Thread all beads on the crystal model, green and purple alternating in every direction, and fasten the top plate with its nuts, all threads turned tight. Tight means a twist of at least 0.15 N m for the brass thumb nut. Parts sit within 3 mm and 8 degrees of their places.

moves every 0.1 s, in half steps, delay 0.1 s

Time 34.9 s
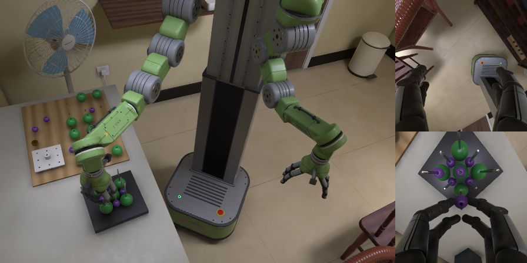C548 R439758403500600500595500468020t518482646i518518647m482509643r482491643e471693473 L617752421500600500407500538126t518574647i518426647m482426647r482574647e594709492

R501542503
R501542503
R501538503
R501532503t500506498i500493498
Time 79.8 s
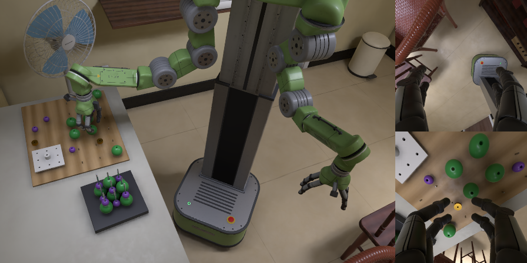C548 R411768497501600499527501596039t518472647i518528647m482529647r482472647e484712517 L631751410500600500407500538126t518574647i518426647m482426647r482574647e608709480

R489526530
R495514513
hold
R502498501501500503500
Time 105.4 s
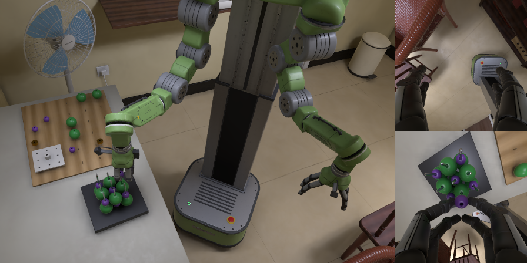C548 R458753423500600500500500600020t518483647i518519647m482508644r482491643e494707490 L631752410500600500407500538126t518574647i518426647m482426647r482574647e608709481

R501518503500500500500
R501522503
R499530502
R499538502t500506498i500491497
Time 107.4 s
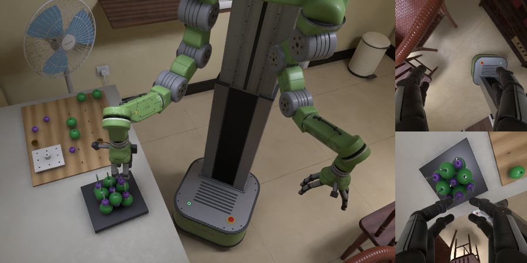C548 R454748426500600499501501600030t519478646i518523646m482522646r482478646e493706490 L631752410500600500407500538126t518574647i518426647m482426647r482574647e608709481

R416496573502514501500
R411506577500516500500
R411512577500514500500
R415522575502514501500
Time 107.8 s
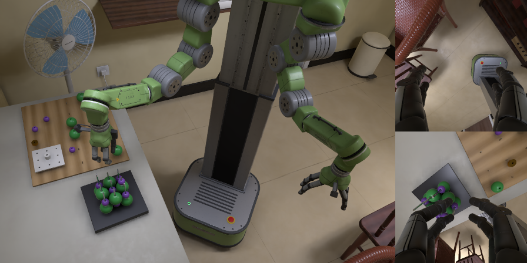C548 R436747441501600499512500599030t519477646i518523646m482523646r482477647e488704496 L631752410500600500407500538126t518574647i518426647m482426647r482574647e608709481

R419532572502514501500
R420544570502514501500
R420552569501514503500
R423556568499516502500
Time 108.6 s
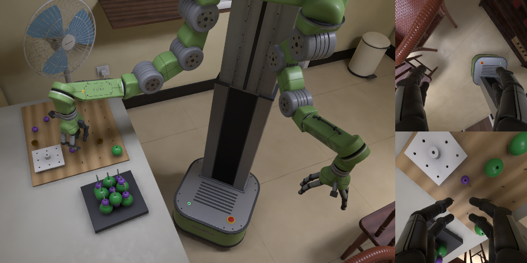C548 R402767470502600501532499595030t519477646i518523646m482523646r482477647e471708504 L631751410500600500407500538126t518574647i518426647m482426647r482574647e608709481

R480532521499502502500
R494516508
hold
hold
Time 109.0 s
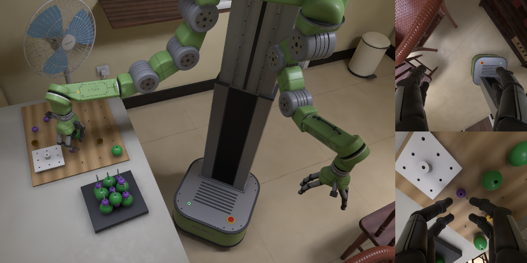C548 R398773474501600500533499594030t519477646i518523646m482523646r482477647e468709505 L631751410500600500407500538126t518574647i518426647m482426647r482574647e608709481

hold
hold
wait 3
R502512501
R504530502
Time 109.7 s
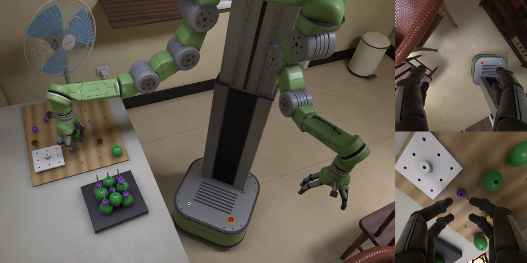C548 R398773474501600500533500594030t519477646i518523646m482523646r482477647e468709505 L631751410500600500407500538126t518574647i518426647m482426647r482574647e608709481

R504544502
R502548501
R502540501
R502528501t500502500i500498500m500498500r500504500
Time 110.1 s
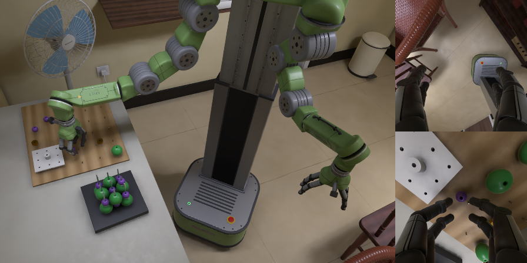C548 R398782474501600500533499594030t519477646i518523646m482523646r482477647e467711505 L631752410500600500407500538126t518574647i518426647m482426647r482574647e608709481

R504518502t500505500i500495500m500495500r500506500
R504510502r500506500
Rt500505500i500495500m500495500r500506499
Rt500499500i500501500m500495500r500504500
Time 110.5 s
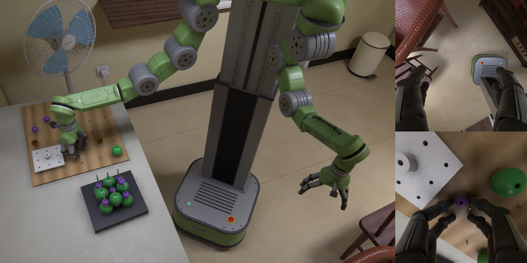C548 R398787474501600500533500594023t519481647i518520647m482519646r482482647e467712505 L631751410500600500407500538126t518574647i518426647m482426647r482574647e608709481

Rt500502499i500496499m500497499r500504499
Rt500506498i500491497m500494497r500507497
hold
Rt500507498i500491497m500495498r500505498
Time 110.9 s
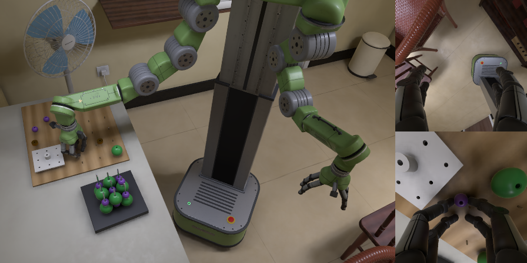C548 R398787474501600500533500594021t519482646i518519646m482514645r482488646e467712505 L631752410500600500407500538126t518574647i518426647m482426647r482574647e608709481

R501496503r500503499
R501482503
R502466501i500491497
R504440497500502500500r500501500
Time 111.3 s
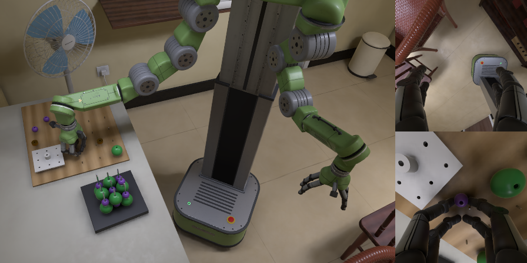C548 R398786474501600500533500594020t519483646i518519646m482509643r482493644e467712505 L631752410500600500407500538126t518574647i518426647m482426647r482574647e608709481

R509420491500506500500i500490497
R525412470500520500500
R542414447500534500500
R554424429501544498500
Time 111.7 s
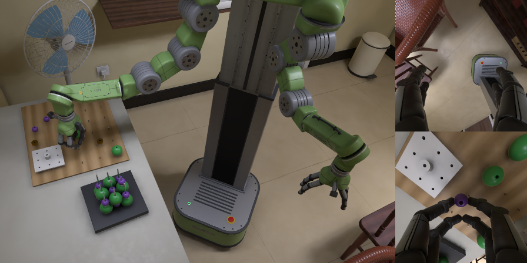C548 R400770471500600500540500592020t519483646i518518646m482509643r482494644e470710505 L631751410500600500407500538126t518574647i518426647m482426647r482574647e608709481

R561436419501548498500
R566442415501550498500
R567444413501550498500
R567452413501550498500
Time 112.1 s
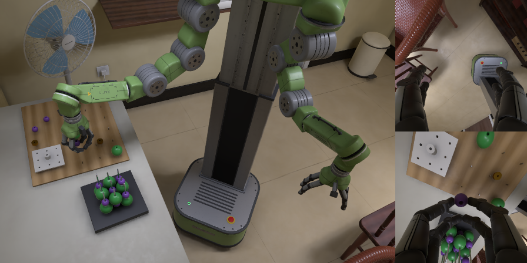C548 R412756455499600500569501573020t519482646i518518646m482509643r482494644e475707498 L631752410500600500407500538126t518574647i518426647m482426647r482574647e608709481

R568462410499548497500
R571476409499548497500
R572490407500548500500
R572498407500548500500
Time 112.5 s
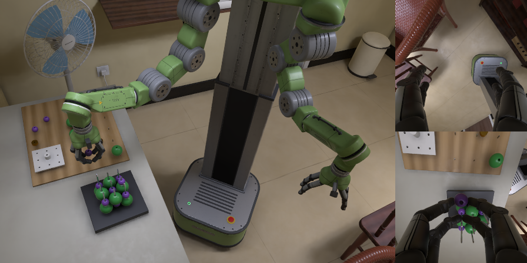C548 R427748435500600500590500543020t519482646i518518646m482509643r482494644e479705489 L631752410500600500407500538126t518574647i518426647m482426647r482574647e608709481

R571500409498548499500
R566500415498542499500
R557500426498534499500
R544500447498520499500
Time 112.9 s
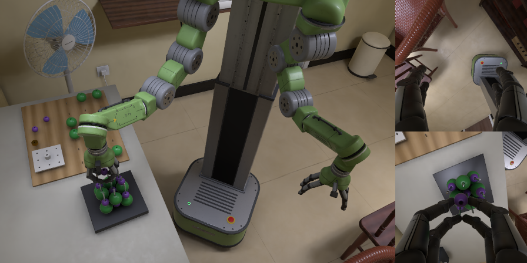C548 R442748415500600501600500510020t519482646i518518646m482509643r482494644e483704478 L631752410500600500407500538126t518574647i518426647m482426647r482574647e608709481

R529500466498508499500
R515500485
R505500498
R499498502497500501500
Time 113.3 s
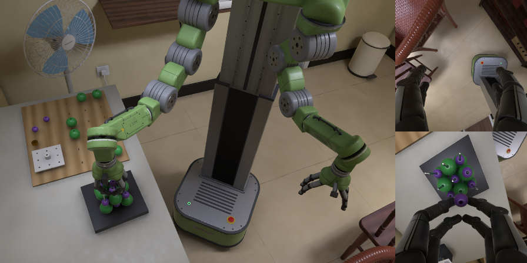C548 R449749406501600501600499500020t519482646i518518646m482509643r482494644e485702472 L631752410500600500407500538126t518574647i518426647m482426647r482574647e608709481

hold
hold
hold
hold
R500498504
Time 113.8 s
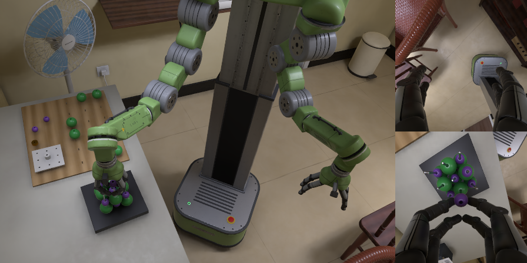C548 R449749406500600500600500500020t519482646i518518646m482509643r482494644e485703473 L631752410500600500407500538126t518574647i518426647m482426647r482574647e608709481

hold
hold
hold
R500508500
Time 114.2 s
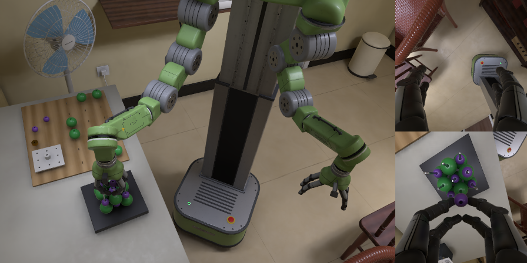C548 R449749406500600500600500500020t519482646i518518646m482509643r482494644e485703473 L631752410500600500407500538126t518574647i518426647m482426647r482574647e608709481

R499518497
R500520500
R501514503
R501514503
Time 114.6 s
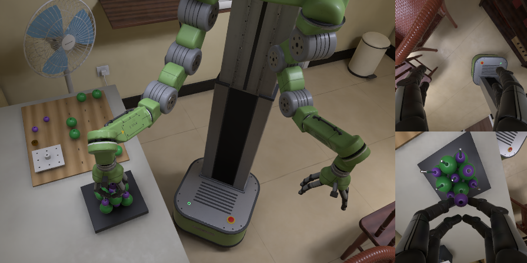C548 R449752406500600500600500500020t519482646i518518646m482509643r482494644e485703473 L631752410500600500407500538126t518574647i518426647m482426647r482574647e608709481

R501514503
R501518503
R501522503
R501520503
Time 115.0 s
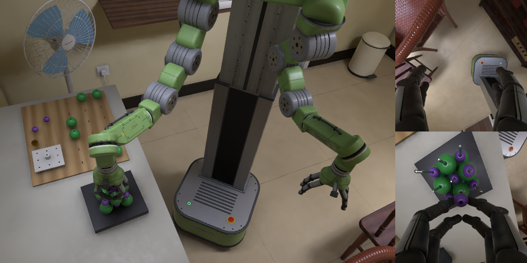C548 R449756406500600500600500500020t519482646i518518646m482509643r482494644e485705473 L631752410500600500407500538126t518574647i518426647m482426647r482574647e608709481

R501514503t500505498i500493498
R501512503500500500500t500502499i500498499
R501508503t500499500i500501500m500501500r500499500
Rt500499500i500501500m500502500r500498500
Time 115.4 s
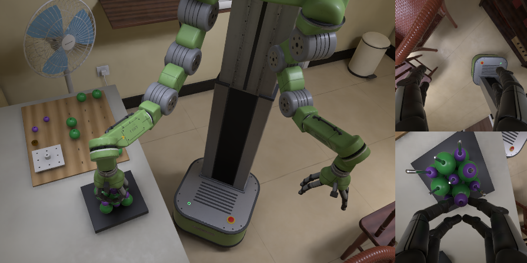C548 R449760406500600500600500500021t519482646i518519646m482509643r482494644e486706473 L631752410500600500407500538126t518574647i518426647m482426647r482574647e608709481

Rt500498500i500501500m500503500r500497500
Rt500497500i500502500m500503500r500497500
Rt500497500i500503500m500503500r500497500
Ri500502500m500505501r500492501
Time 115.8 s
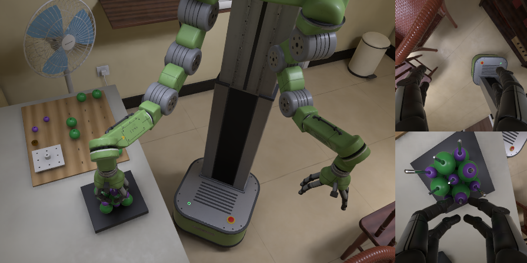C548 R449760406500600500600500500026t519479647i518521647m482512643r482491644e486706473 L631752410500600500407500538126t518574647i518426647m482426647r482574647e608709481

Ri500501500m500507502r500490502
R501492503i500499500m500507502r500491502
R501466503m500505502r500494502
R499444502m500503501
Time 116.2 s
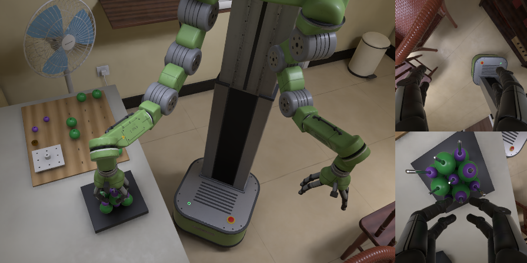C548 R449759406500600500600500500029t519478647i518522647m482519645r482481645e486706473 L631752410500600500407500538126t518574647i518426647m482426647r482574647e608709481

R501438503m500502501r500498501
R501448503
R502472501r500499500
hold
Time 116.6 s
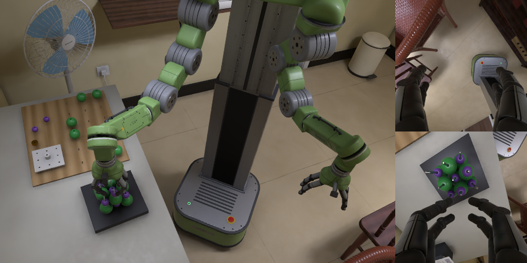C548 R449747406500600500600500500028t519478647i518522646m482521646r482479647e485702472 L631752410500600500407500538126t518574647i518426647m482426647r482574647e608709481

R499498502
hold
R501498503 B500499500
B499491500
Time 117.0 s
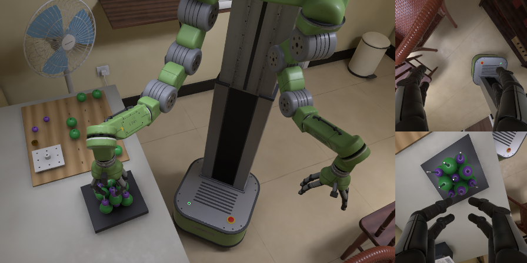C548 R449747406500600500600500500028t519478647i518522646m482521646r482478646e485702472 L631752410500600500407500538126t518574647i518426647m482426647r482574647e608709481

B498477501
B496464501
B495454500
B495448500
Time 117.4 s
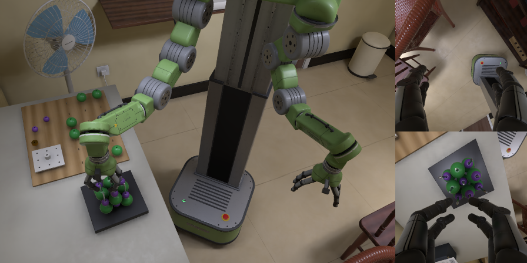C548 R441747410500600500600500501028t519478647i518522646m482521646r482478646e477702476 L623752414499600500407499537126t518574647i518426647m482426647r482574647e600708485

B495446501
B495450501
B495458500
B497470500
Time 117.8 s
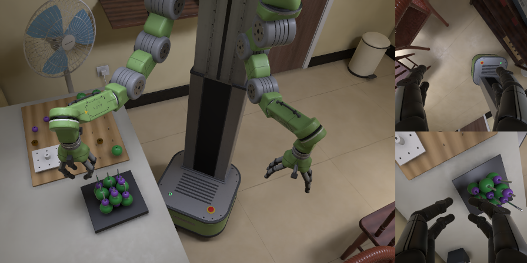C548 R418747422501600500600499501028t519478647i518522646m482521646r482478646e457702486 L600751426501600500407501537126t518574647i518426647m482426647r482574647e580709495

B498484500
hold
hold
hold
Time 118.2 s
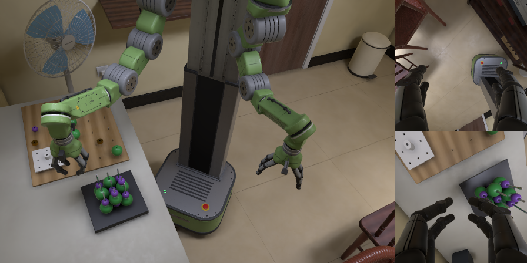C548 R414747424500600500600500501028t519478647i518522646m482521646r482478646e450702490 L596751429500600500407500537126t518574647i518426647m482426647r482574647e573709499

hold
hold
hold
R483500520i500501500m500502500r500499500
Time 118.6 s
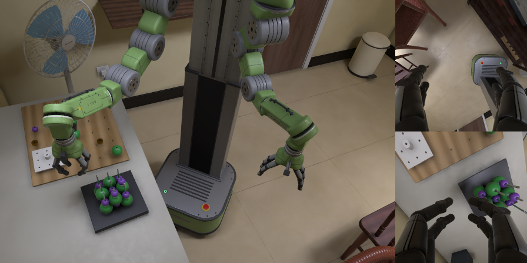C548 R415747424500600500600500501028t519478647i518522646m482521646r482478646e450702490 L597752428500600500407500537126t518574647i518426647m482426647r482574647e573709499

R468502539500502500500
R448510560500506500500m500501500
R432520577500510500500i500501500
R424528588500512500500
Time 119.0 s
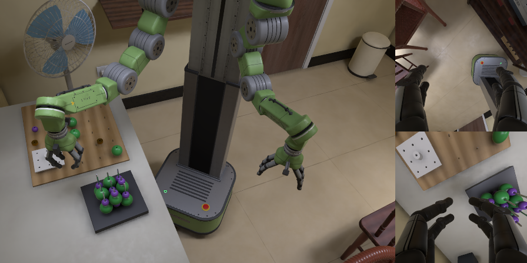C548 R405749433500600500600500498029t519478647i518522647m482523646r482477647e447704495 L596752428500600500407500537126t518574647i518426647m482426647r482574647e573709499

R417530592500512500500
R415530593500512500500
R416528594502512501500
R417528592502512501500
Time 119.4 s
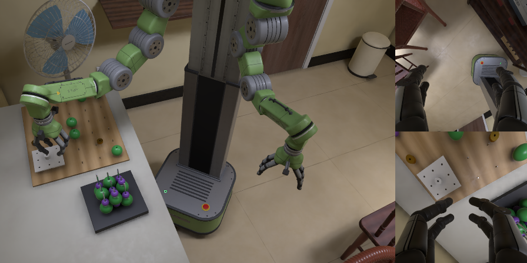C548 R387755453501600499599499489029t519478647i518523647m482523646r482477647e441708505 L596751429500600500407500537126t518574647i518426647m482426647r482574647e573709499

R418528590501512503500
R419528593499512502500
R419530593499512502500
R417530592502514501500
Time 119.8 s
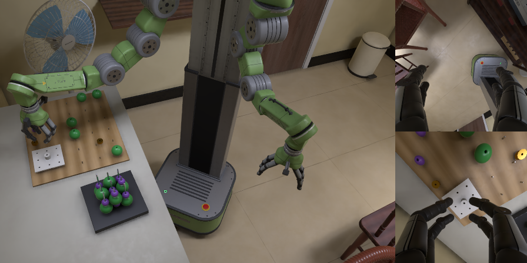C548 R369762472501600499598499480029t519478647i518523647m482523646r482477647e434709513 L596752429500600500407500537126t518574647i518426647m482426647r482574647e573709499

R418528590502514501500
R424528584499510502500
R433528575499508502500
R453526554501506503500
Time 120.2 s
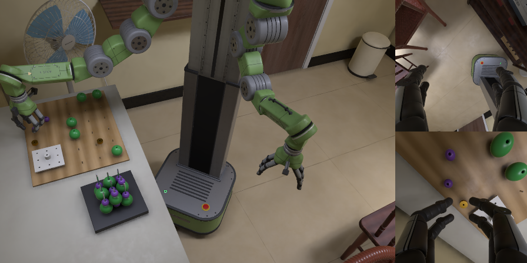C548 R351769491502600499596498471029t519478647i518523647m482523646r482477647e423706520 L596751429500600500407500537126t518574647i518426647m482426647r482574647e573709499

R474524532
R491514513
hold
hold
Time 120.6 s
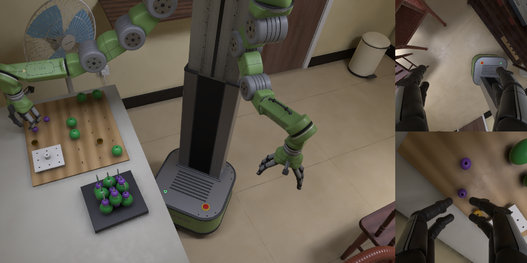C548 R345774497501600500595499469029t519478647i518523647m482523646r482477647e417702523 L596751429500600500407500537126t518574647i518426647m482426647r482574647e573709499

hold
hold
R502498501
hold
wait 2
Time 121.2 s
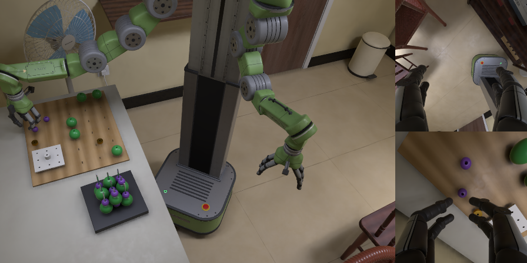C548 R345774497501600500595499469029t519478647i518523647m482523646r482477647e418702523 L596751429500600500407500537126t518574647i518426647m482426647r482574647e573709499

R507512499
R509528500499500502500
R507540499
R504544500
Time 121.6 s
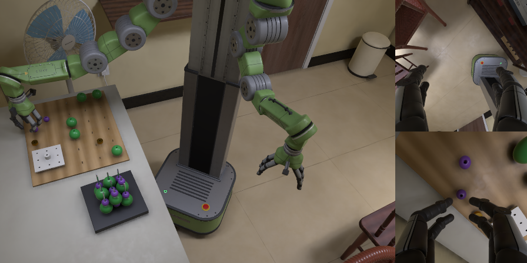C548 R346778497500600500595500469029t519478647i518523647m482523646r482477647e418703523 L596751429500600500407500537126t518574647i518426647m482426647r482574647e573709499

R504538502
R504528502t500503500i500497500m500497500r500503500
R502516501t500505500i500495500m500495500r500505500
R502508501t500505500i500495500
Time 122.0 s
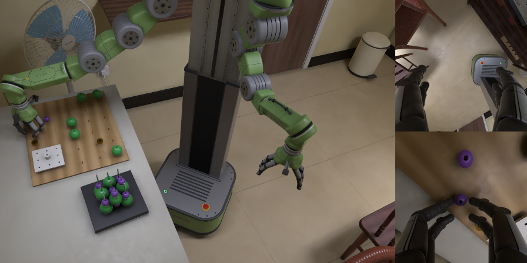C548 R346786497500600500595500469027t519479647i518522647m482522646r482479647e417702522 L596751429500600500407500537126t518574647i518426647m482426647r482574647e573709499

Rt500505500i500495500m500495500r500505500
Rt499500500i500500499m500495500r500505500
Rt500502499i500496498m500498499r500502499
Rt500506498i500490497m500494498r500506498
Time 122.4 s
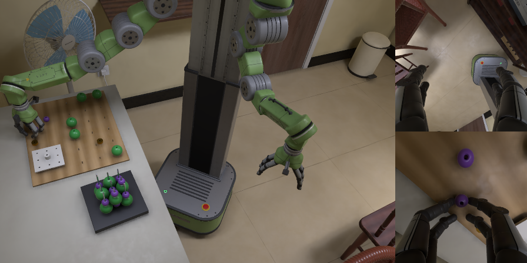C548 R346787497500600500595500469023t518481647i518520647m482516646r482485647e416702522 L596751429500600500407500537126t518574647i518426647m482426647r482574647e573709499

Rt500508497i500489497m500494497r500506497
Rm500494498r500506498
R502496501
R504482502
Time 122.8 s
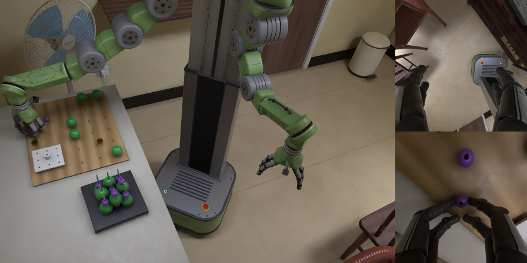C548 R346787497500600500595500469021t518482646i518519646m482510644r482491644e416702522 L596751429500600500407500537126t518574647i518426647m482426647r482574647e573709499

R504462500
R508434498
R516414488500502500500
R540420463500504500500
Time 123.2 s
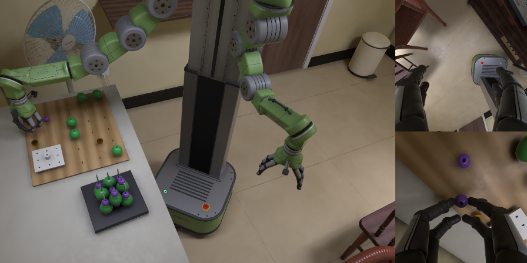C548 R347776496499600499595501469020t518482646i518519646m482509644r482492644e419704523 L596751429500600500407500537126t518574647i518426647m482426647r482574647e573709499

R567436438501506498500
R582454423501508498500
R588464415501510498500
R591472415502510496500
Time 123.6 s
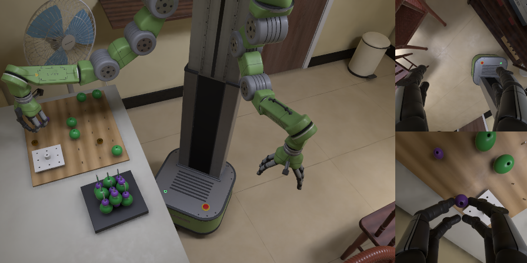C548 R361764483499600499593501464020t518482646i518519646m482509644r482492644e428709519 L596751429500600500407500537126t518574647i518426647m482426647r482574647e573709499

R589472414499510497500
R589472414499510497500
R588472415501510498500
R588472415501510498500
